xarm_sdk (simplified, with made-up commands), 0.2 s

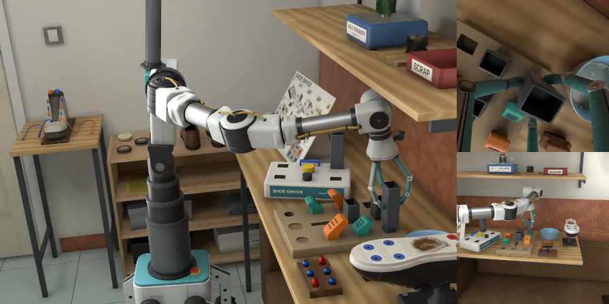R 681 -556 119, 18 1 -98, 9 -100 0, 35, tips 0 -21 198, 22 12 199, -22 12 199. Base. Camera 203 -1986 888, 2 92 -38, 100 -5 -5
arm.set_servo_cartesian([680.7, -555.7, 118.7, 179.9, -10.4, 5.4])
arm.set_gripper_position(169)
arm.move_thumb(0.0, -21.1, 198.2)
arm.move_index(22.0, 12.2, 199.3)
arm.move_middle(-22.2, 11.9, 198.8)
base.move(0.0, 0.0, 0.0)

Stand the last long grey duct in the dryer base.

arm.set_servo_cartesian([694.9, -539.9, 148.1, 176.8, -20.0, 8.7])
arm.set_gripper_position(98)
arm.move_thumb(0.0, -8.1, 194.4)
arm.move_index(0.0, 1.3, 191.6)
arm.move_middle(-0.7, 1.3, 191.4)
